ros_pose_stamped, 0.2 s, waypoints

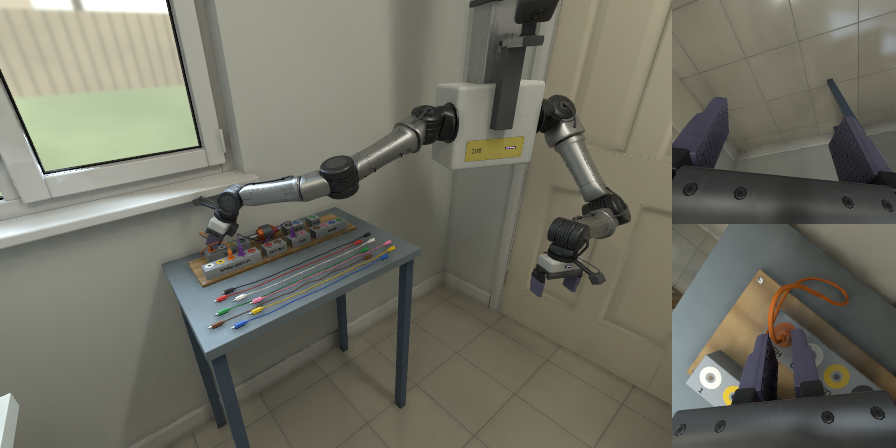R 130 -961 876, -14 -51 -85, -96 26 0, 17. L 449 8 766, 0 0 -100, 0 -100 0, 94. Base. Camera 1133 -693 1371, -90 12 -43, 15 99 -5
right_pose: {position: {x: 0.1301, y: -0.9605, z: 0.8762}, orientation: {x: 0.582, y: -0.764, z: 0.169, w: 0.220}}
right_gripper: {position: 0.0168}
left_pose: {position: {x: 0.4485, y: 0.0084, z: 0.7657}, orientation: {x: -1.000, y: 0.000, z: 0.000, w: 0.000}}
left_gripper: {position: 0.0940}
base: {forward: 0.0000, left: 0.0000, turn_left: 0.000}

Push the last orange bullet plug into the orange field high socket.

right_pose: {position: {x: 0.1302, y: -0.9607, z: 0.8761}, orientation: {x: 0.583, y: -0.765, z: 0.166, w: 0.217}}
right_gripper: {position: 0.0000}
left_pose: {position: {x: 0.4485, y: 0.0083, z: 0.7655}, orientation: {x: -1.000, y: 0.000, z: 0.000, w: 0.000}}
base: {forward: -0.0001, left: -0.0001, turn_left: 0.000}
